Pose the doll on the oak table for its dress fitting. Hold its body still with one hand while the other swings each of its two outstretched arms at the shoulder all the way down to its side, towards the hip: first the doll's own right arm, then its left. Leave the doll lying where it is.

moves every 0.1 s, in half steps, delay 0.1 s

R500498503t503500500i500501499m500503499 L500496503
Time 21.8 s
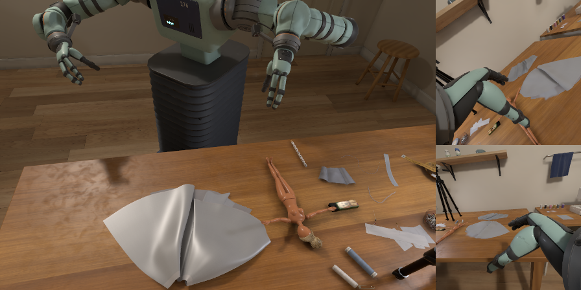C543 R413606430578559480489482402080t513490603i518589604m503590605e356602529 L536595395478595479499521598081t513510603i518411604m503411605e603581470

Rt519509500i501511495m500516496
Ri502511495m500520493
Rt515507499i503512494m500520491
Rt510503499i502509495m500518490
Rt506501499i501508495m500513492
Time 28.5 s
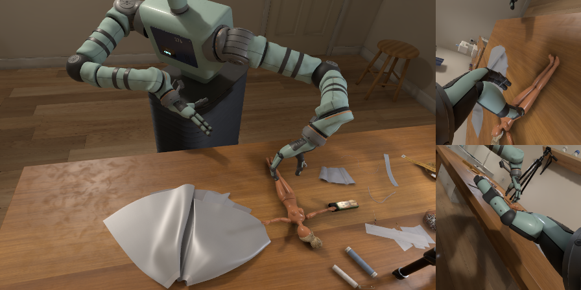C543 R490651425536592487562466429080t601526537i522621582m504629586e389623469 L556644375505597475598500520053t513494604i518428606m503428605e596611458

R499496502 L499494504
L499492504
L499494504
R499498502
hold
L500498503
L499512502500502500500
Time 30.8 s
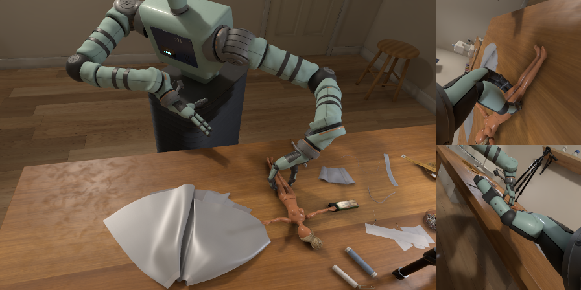C543 R490651425536592487562466429080t601526537i522621582m504629586e389623469 L556656376505597475598500519032t513484605i518440606m503438606e595618458

Lt501488497i500505498m500504498
hold
Lt501487497i500508498m500508498
hold
hold
Li499507499
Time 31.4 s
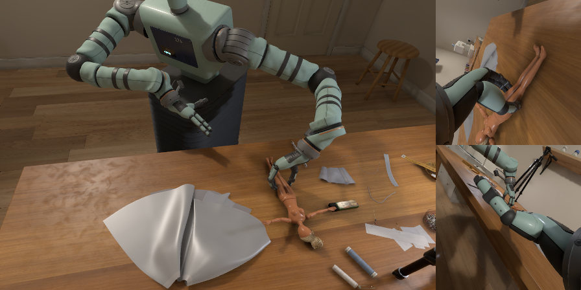C543 R490651425536592487562466429080t601526537i522621582m504629586e389623469 L556656375505597475598500519030t513482604i518441605m503438605e595618458

hold
hold
hold
hold
L493496505500498500500
L484496510500496500500
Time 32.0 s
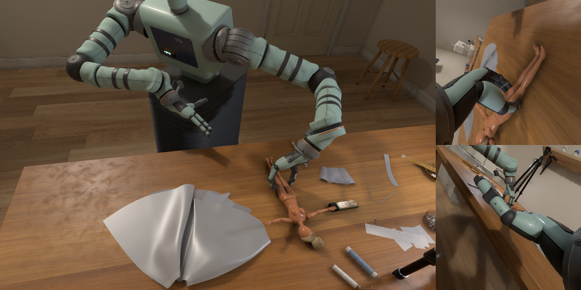C543 R490651425536592487562466429080t601526537i522621582m504629586e389623469 L556656376505597475598500519030t513482604i517441605m503438605e595618458

L473496517500492500500
L460496524499486502500
L453496528499484502500t499487497
L451496527500484500500
L451496527500482500500
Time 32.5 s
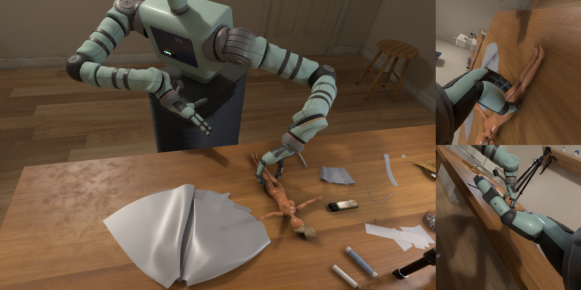C543 R490651425536592487562466429080t601526537i522621582m504629586e389623469 L546656381508597475595500530030t513482604i517441605m503438605e596617462

L451496527500482500500
L453496528500484500500
L453496528499486502500
L453496526499488502500
L453496526500490500500
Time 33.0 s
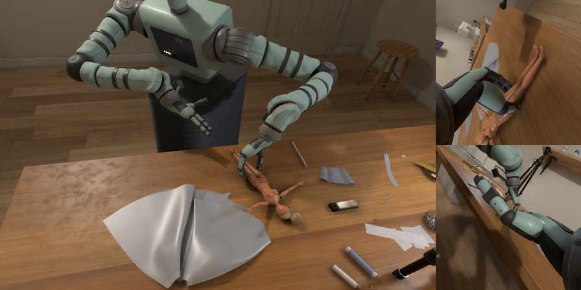C543 R490651425536592487562466429080t601526537i522621582m504629586e389623469 L531656389512596477589500546030t513482604i517441605m503438605e597614462

L453496528500492500500
L453496528502494501500
L455496525
L462496520
L472496518
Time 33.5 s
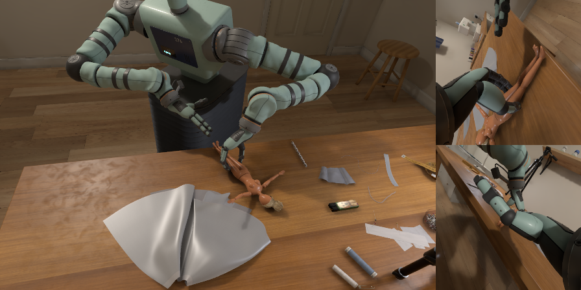C543 R490651425536592487562466429080t601526537i522621582m504629586e389623469 L520656395513597478587500550030t513482604i517441605m503438605e596613457

L480496515
L487496510
hold
hold
hold
Lt500494499i500503499m500503499
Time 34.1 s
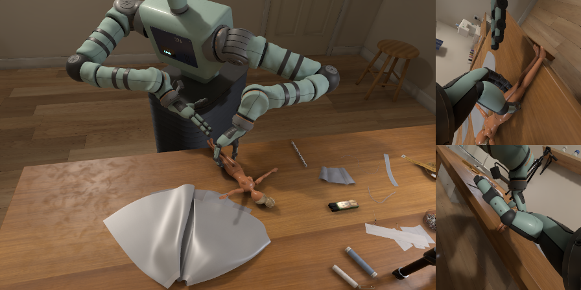C543 R490651425536592487562466429080t601526537i522621582m504629586e389623469 L516656397513597478587500550032t513483604i517440605m503438605e595613453

Lt499500500i500501500m500501500
Lt500501500i500499500m500499500
Lt500501500i500498500m500498500
Lt500501500i500497500m500497500
Lt500502500i500497500m500497500
Lt500508500i500491500m500492500
Lt500508500i500491500
Lt500507500
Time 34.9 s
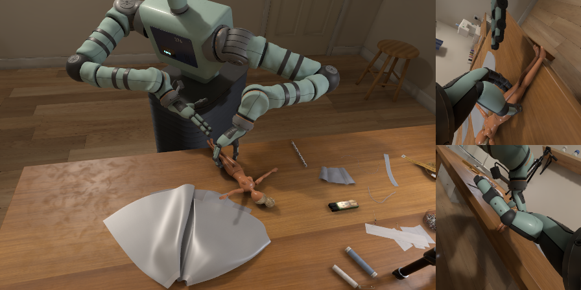C543 R490651425536592487562466429080t601526537i522621582m504629586e389623469 L516656397513597478587500550046t512490604i517432605m503430605e595613454

hold
hold
Li500499500
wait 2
L499490502
L500482500
L503470497502500501500
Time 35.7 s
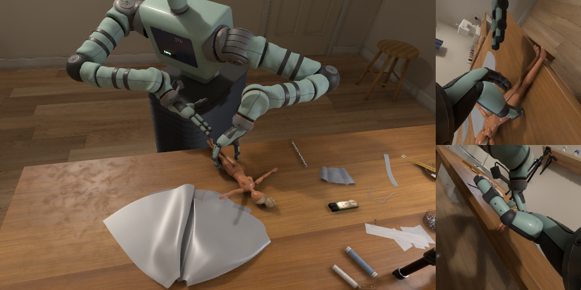C543 R490651425536592487562466429080t601526537i522621582m504629586e389623469 L516655397513597478587500550053t512494604i517428605m503428605e595612453

L508458491507500504500
L510458488508492506500
L512468486502480510500
L516476487499472510500
L519478487497468510500
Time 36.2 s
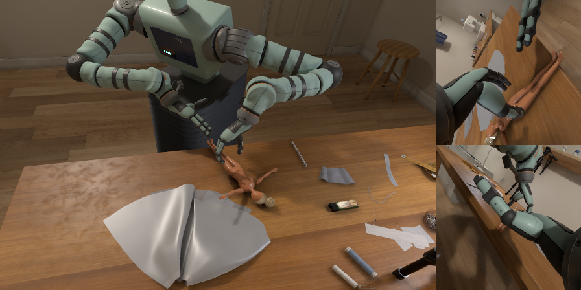C543 R490651425536592487562466429080t601526537i522621582m504629586e389623469 L519646393509598483581503558053t512494604i517428605m503428605e596609454

R503496500 L520480488497468510500
R509498492 L523484488499468510500
R517500483 L526486488499468510500
R523502475 L527486489498468509500
R529502472e532482480 L527486489497470510500
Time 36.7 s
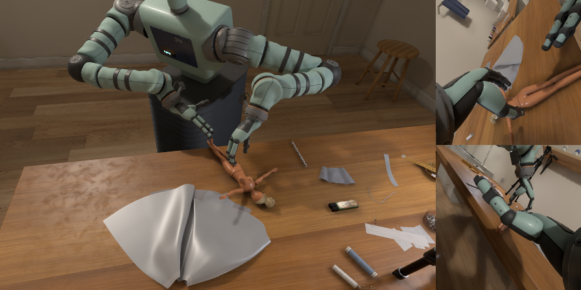C543 R492652423536593487562466429080t601526537i522621582m504629586e392623467 L524643390504599484561510578053t512494604i517428605m503428605e596611458

R530502470e535478480 L527488489497470510500
R528502469 L530490489498468509500
R527502471 L532490490498468509500
R527502471 L533490488499470510500
R530502470e540480486 L536492488499468510500
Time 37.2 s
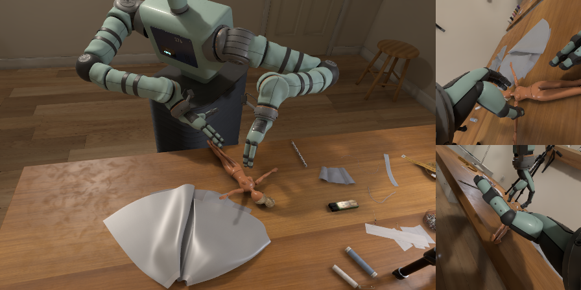C543 R501653413536593487562466429080t601526537i522621582m504629586e403619462 L533640385499599483531516594053t512494604i517428605m503428605e597613463

R530502470e541476485 L539494488498468509500
R529502472e543486489 L541496488498470509500
R526502472e540488492 L544502487498472509500
R522500477e536480491 L546508489498478506500
R517500483e529480493 L539514491499486504500
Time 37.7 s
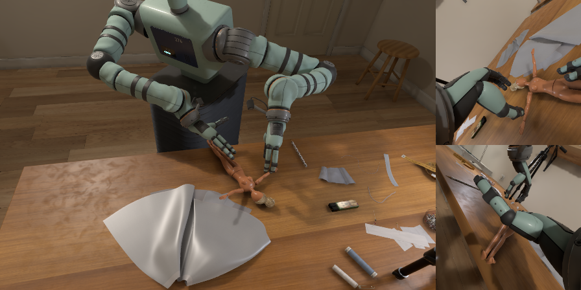C543 R509655404536593487562466429080t601526537i522621582m504629586e414613459 L545641381495598482502519598053t512494604i517428605m503428605e597617467

R512498489e524484496 L524520494
R507496495e515488497 L511516499
R503496500 L503506503
hold
hold
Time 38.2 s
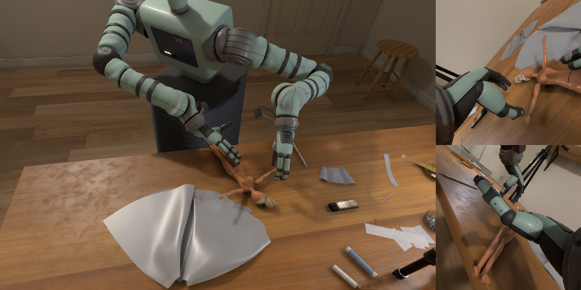C543 R512655401536593487562466429080t601526537i522621582m504629586e417610458 L550645379494598481497519598053t512494604i517428605m503428605e596620469

hold
hold
hold
R499498504
R501498506
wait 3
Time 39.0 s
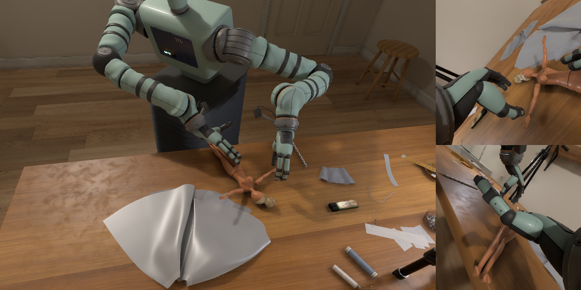C543 R512655401536592487562466429080t601526537i522621582m504629586e417610458 L550645379494598481497519598053t512494604i517428605m503428605e596620469

Lt504498501i500497500m500499500
Lt525486500i501486498m500491501
Lt543465489i503470491m500472499
Lt543446474i504461482m501454489
Lt519437462i504468482m501458484
Lt493447465i502480485
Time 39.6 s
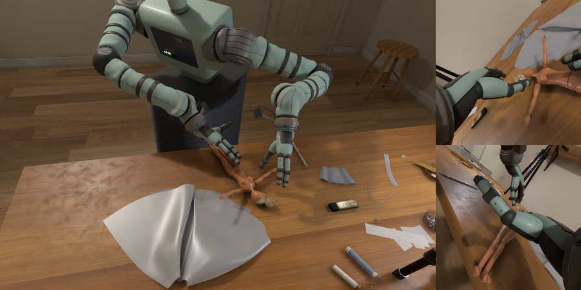C543 R512655401536592487562466429080t601526537i522621582m504629586e417610458 L550645379494598481497519598045t563445584i521389591m503386598e596620469

Lt486468478i501491491m500489491
Lt490488492i499499499m500497498
Lt496504504i495518515m499518511
Lt494518511i492547525m499559513
Lt485530511i493569519m501582486
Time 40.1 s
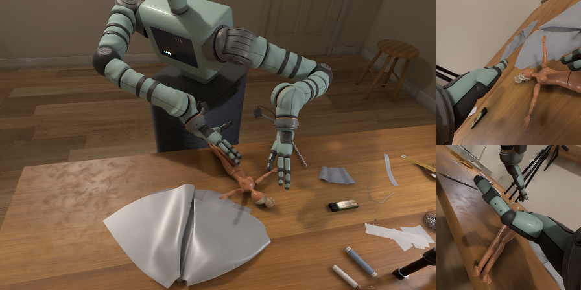C543 R512655401536592487562466429080t601526537i522621582m504629586e417610458 L550645379494598481497519598010t548420569i517398598m503397603e596620469

Lt475538502i497557508m502567462
Lt475533495m503533460
Lt483522495m501508478
Lt491509497i500504499
Lt495502496m500500497
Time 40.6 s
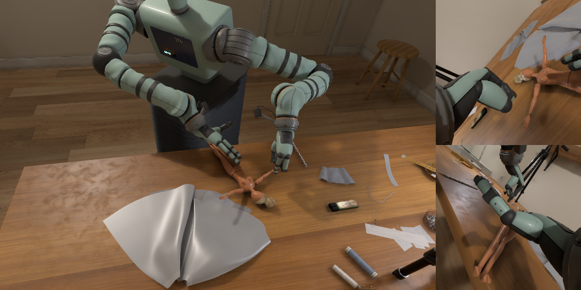C543 R512655401536592487562466429080t601526537i522621582m504629586e417610458 L550645379494598481497519598000t521462571i514457605m505464564e596620469

R500504503 Lt498501498
R504518501e514506502 Li500502499
R507528501499502502500e519512503 L500500503500498500500t499501499
R504530501 L502510504i500501500
R502530504 L502520504
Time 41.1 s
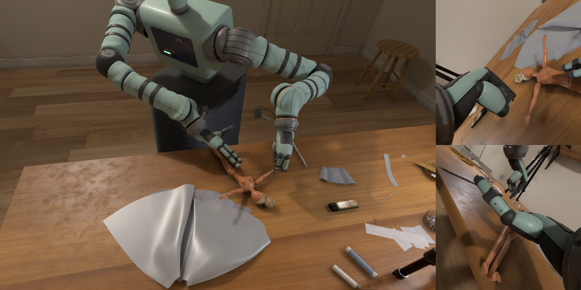C543 R513662401535593486562466429080t601526537i522621582m504629586e420613459 L550646380494598481496519598000t518462568i514460604m505463562e596621470

R498524506 L502528504i500501500
R496518507m499501498e502508501 L501532506i500501500
R498514506m498501498e503502500 L498530506
R498512506i501503495m497501498e504502501 L495524509498498499500
Ri502505492m497501497 L488512514
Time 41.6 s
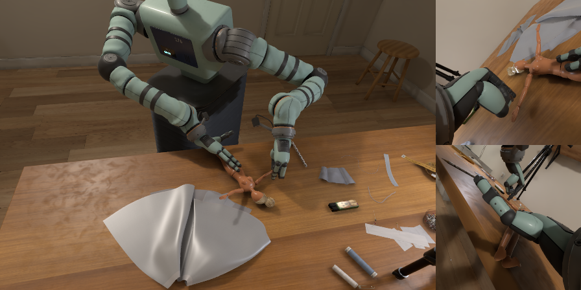C543 R513666401536592485561465429080t601526537i523623579m504634578e420616459 L550654381495598481496519598000t518463568i515460604m505463562e595625472

Ri501505492m496500499 L483504520499506502500i500499500
Ri501505492m496499502 L482500524499514502500
Ri500500499m495496506 L480496525499520502500
Ri499495507m496493510 L475496521497524503500
Ri499494509m497488516 L473496517497524503500
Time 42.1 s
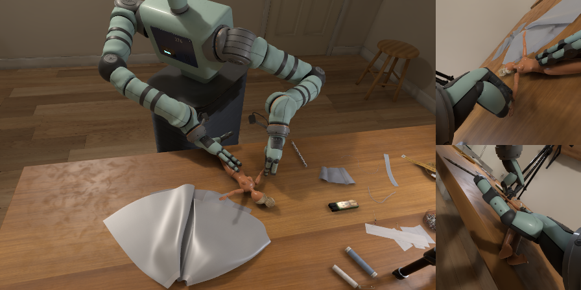C543 R513667402536592485562465429080t601526537i524627573m502637574e420617459 L545656386492598480507520598000t518463568i515461604m505463562e594627477

Rm498486518 L473496514497522503500e501500506
Ri499499502m500485518 L472498508497522503500i500499501e502502501
Ri499501498m501485517 L471498504497524503500
Ri498503495m502485518 L472496500497522503500
Ri498504493m503485517 L477496499497516503500
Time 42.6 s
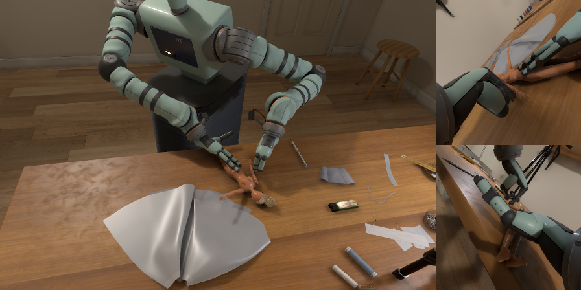C543 R513666401536592484561464430080t601526537i523623578m503634579e420617459 L536656388484597480530524593000t518463568i515461604m505463562e595625477

Ri498505492m503484517 L483496499496512502500
Ri500504494 L487496497496510502500
R501506506i501499502m500484517 L491498498499508502500
Ri501495507m498484517
Ri501494508m497484517
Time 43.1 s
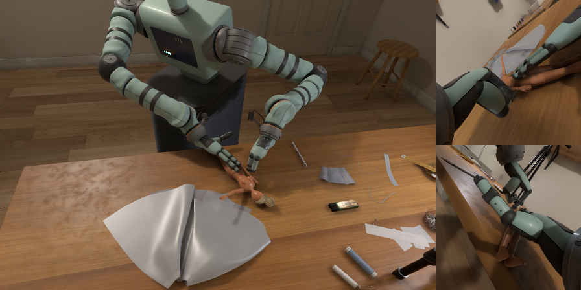C543 R513666401536592484561464429080t601526537i522625576m505634579e420617459 L533656387481596480537526589000t518463568i515461604m505463562e595624475

Rm496484517
Ri500496505m495484517 Li499499501
Ri500495507 L502496501
Ri500493508 L505496504
Ri500491509 L511486506
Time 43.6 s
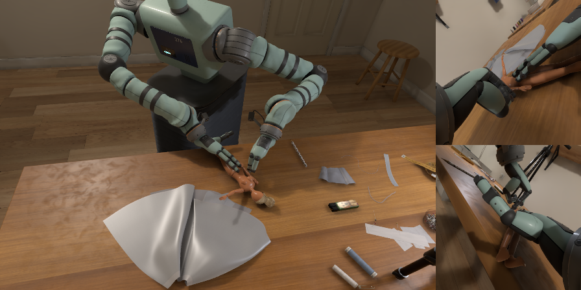C543 R513665401537592484561463430080t601526537i522622580m503633580e420617459 L534656388481596480537526589000t518463568i515461604m505463562e595624476

Ri501494506m498484516 L513464506
Rm498484517 L506448487498498499500
Ri501494506m499484517 L491444458
Rm500484516 L477450437497496500500
Ri499494506 L469464425496492499500
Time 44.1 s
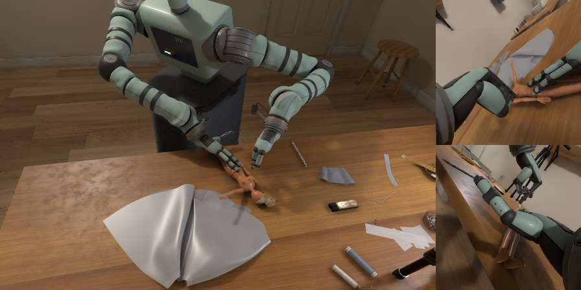C543 R513665401537592484561463430080t601526537i524620581m504633581e420617459 L533644380482596479535526590000t518463568i515461604m505463562e597616466

Ri498494505 L464480418496490499500
Ri496495505m499484516 L463492417494490501500
Ri496495505 L463508425493488499500
Ri495496505m498484516 L463526441493486499500
L467534465493488499500
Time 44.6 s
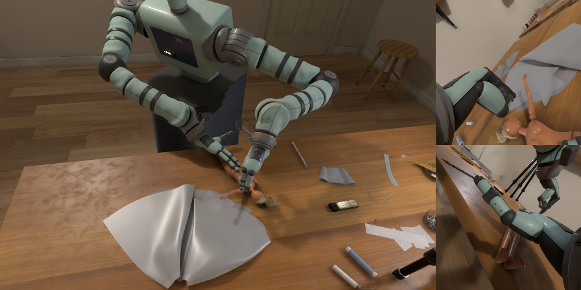C543 R513665401537591484561463430080t601526537i522620581m504632581e420617459 L523645358485595473526530592000t518463568i515461604m505463562e590615442

L477530494496494499500
L481518513
L481508520500502500500
Ri498495505m500484516 L481500523500506500500
Ri499495505m501484516 L482498524501506498500
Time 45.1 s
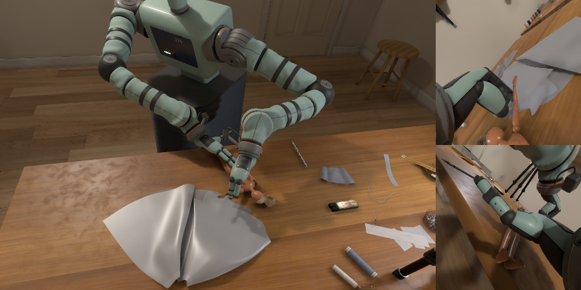C543 R513665401537591483561463430080t601526537i522621581m503632581e420617459 L517650360486595471525532592000t518463568i515461604m505463562e588619440

Rm502484516 L484498526501508498500
Ri499495505 L487498528501508498500
L491496529500508500500
L496496530502508501500
Ri498496504m500484516 L500498531503508500500
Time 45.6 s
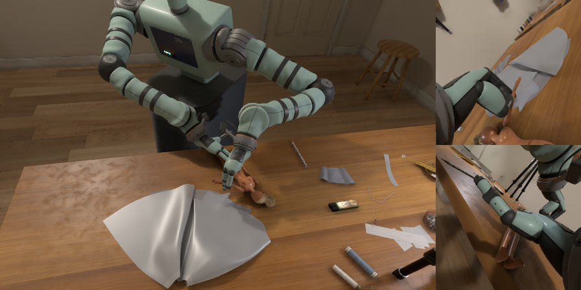C543 R513665401537591484561463430080t601526537i523620582m505632581e420617459 L514650368485595473532530590000t518463568i515461604m505463562e590618443

Ri497496504m499484516 L501498530501508498500
Ri496497504m498484516 L504498527500506500500
L506496524500506500500
Ri496497504m498484516 L509498518
Ri496496504m498484516 L505498512500504500500
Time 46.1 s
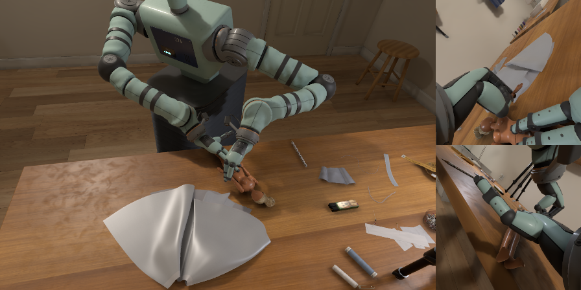C543 R513665401537591484561463430080t601526537i522621581m503632581e420617459 L515650374484595474537530588000t518463568i515461604m505463562e592618448

Ri497498502 L504498508
Ri498501498 Li500499500
Ri498501497
Ri499501497 Li500499500
Ri500499500 Li500498501
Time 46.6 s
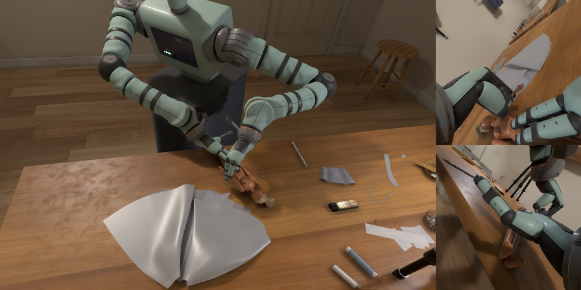C543 R513665401537592484561463430080t601526537i521622579m504633581e420617459 L516650375483595475538530587000t518463568i515460604m505463562e593618450

Ri502498503 L497496497
Rm496484517 L491496490
R499500504i502497505 L484490484i499500500
R500484503506500502500i502495507m495484517 L481474482i500501500
R503468503i501494507m495484516 L486462486501506496500
